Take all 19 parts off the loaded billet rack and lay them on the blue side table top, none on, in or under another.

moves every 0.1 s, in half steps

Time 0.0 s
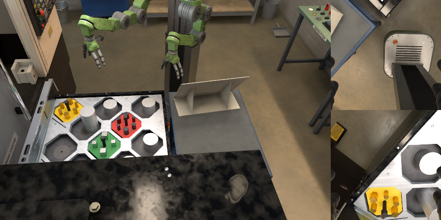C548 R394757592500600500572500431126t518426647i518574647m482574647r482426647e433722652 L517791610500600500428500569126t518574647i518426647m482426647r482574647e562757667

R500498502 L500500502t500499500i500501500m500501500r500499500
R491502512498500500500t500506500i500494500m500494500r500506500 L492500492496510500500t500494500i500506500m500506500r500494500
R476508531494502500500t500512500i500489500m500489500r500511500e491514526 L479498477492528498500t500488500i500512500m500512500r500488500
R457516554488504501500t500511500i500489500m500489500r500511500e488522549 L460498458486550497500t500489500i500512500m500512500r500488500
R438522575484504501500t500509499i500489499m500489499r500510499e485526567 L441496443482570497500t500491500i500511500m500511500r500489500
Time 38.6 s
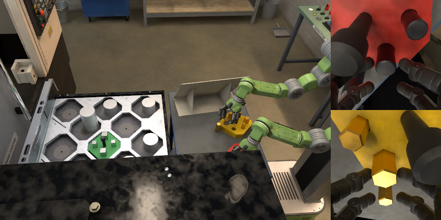C548 R596806514468592480553500415029t518477646i518521645m482521645r482478645e692763538 L604806441475595482558500419030t518523646i518477646m482477646r482523646e694766447

Rt500496501r500495502
Li500499500m500499500
Rt500499500m500501500
L500498498
R500498500 L500500498
hold
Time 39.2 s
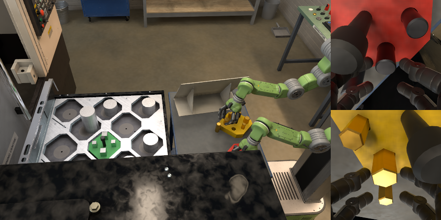C548 R596806514468592480553500415037t518473647i518526647m482526647r482474646e691763538 L603806441475595482558500419032t518524647i518476647m482475646r482524646e694766447

hold
R502500500
hold
Rt500506500i500494500m500494500r500505500 Lt500494500i500506500m500505500r500495500
Rt500511500i500489500m500488500r500511500 Lt500489500i500511500m500510500r500489500
Rt500512500i500488500m500488500r500512500 Lt500488500i500512500m500511500r500488500
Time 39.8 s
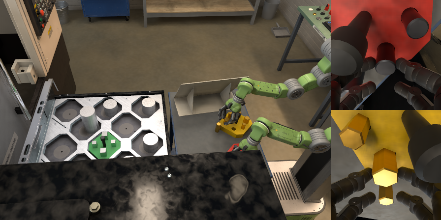C548 R596806514468592480553500415027t518479647i518522647m482519647r482480647e691763538 L603806441475595482558500419022t518518647i518480647m482481646r482518647e694766447

Rt500504500i500495500m500489500r500512500 Lt500499500i500504500r500493500
Rt500506497i500490496m500494497r500505497 Lt500494497i500510496m500505498r500495497
Rt500513494i500480491m500487493r500511493 Lt500487494i500520491m500512494r500488493
Rt500519491i500473487m500482489r500517490 Lt500481491i500525488m500518490r500482490
Rt500518492m500486492r500514493 Lt500482492m500514493r500486493
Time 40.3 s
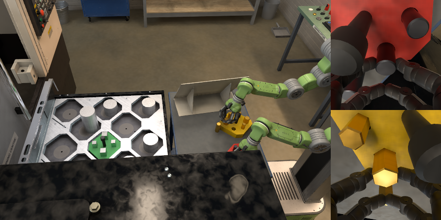C548 R596807514468592480553500415024t518480647i518520647m482505641r482494641e691763538 L603806441475595482558500419019t518517647i518482647m482494642r482505641e694766447

R502490500t500520493i500473489m500489495r500511496 L502490500t500480492i500527488m500512494r500488495
R502474500t500519493r500511496 L502476500
R502448500 L502452500
R504420501 L504428501
R513408492500502500500 L494414499500504500500
